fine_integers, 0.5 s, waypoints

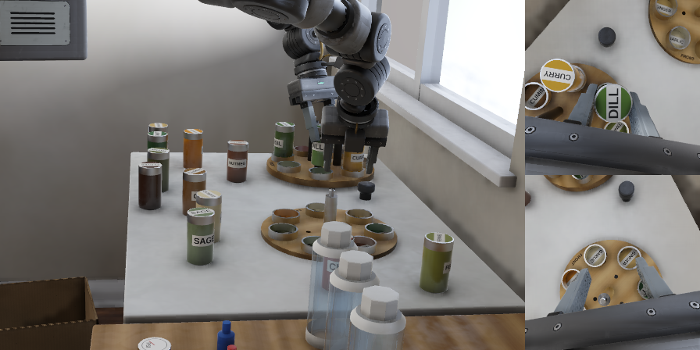R 571 -316 123, 20 46 -86, 92 -39 0, 64. L 639 -73 111, 10 -42 -90, -97 -25 1, 43. Camera -65 -1497 514, 35 89 -30, 93 -36 5
57147,-31626,12251,-23219,-15329,-6326,6409,63932,-7272,11140,22313,-17227,5022,4297

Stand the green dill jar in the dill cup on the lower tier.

47116,-48662,11546,-21764,-16345,-6518,6409,63952,-7374,10610,22328,-17231,5069,3512
